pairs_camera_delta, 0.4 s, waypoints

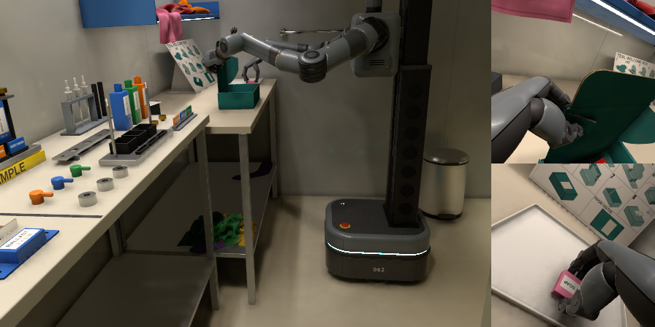R 33 -484 2445, 5 95 31, -98 -1 19, 37, tips 17 16 123, 26 70 125, 6 70 124, -15 70 121. L -123 -422 1813, 18 26 95, 98 3 -19, 1, tips 16 -33 123, 24 -51 124, 6 -50 123, -13 -51 120. Base. Camera 1187, -5 -94 -33

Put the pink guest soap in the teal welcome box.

R: position x=-1 y=-45 z=-49 rotation rx=-0.1 ry=-0.5 rz=-0.1 grip=-14 thumb thumb_x=+1 thumb_y=+14 thumb_z=-2 index index_x=-1 index_y=-7 index_z=-1 middle middle_x=+0 middle_y=-3 middle_z=-1 ring ring_x=+0 ring_y=-2 ring_z=+0 | L: position x=+0 y=+1 z=+1 rotation rx=+0.0 ry=-0.4 rz=+0.6 grip=-1 thumb thumb_x=+3 thumb_y=-23 thumb_z=-10 index index_x=-1 index_y=+13 index_z=-7 middle middle_x=+0 middle_y=+13 middle_z=-9 ring ring_x=+0 ring_y=+2 ring_z=-1 | base forward=+0 left=+0 turn_left=-0.1
